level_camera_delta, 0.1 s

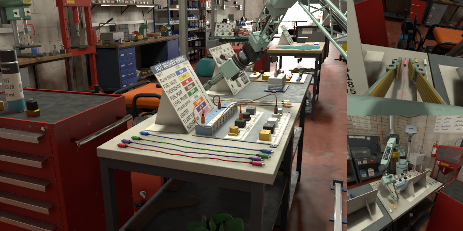R 139 391 1810, -72 62 32, 40 0 91, 26. Base. Camera 1315, -1 28 96, 100 3 0

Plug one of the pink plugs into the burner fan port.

R497503502500501500500 B500500500
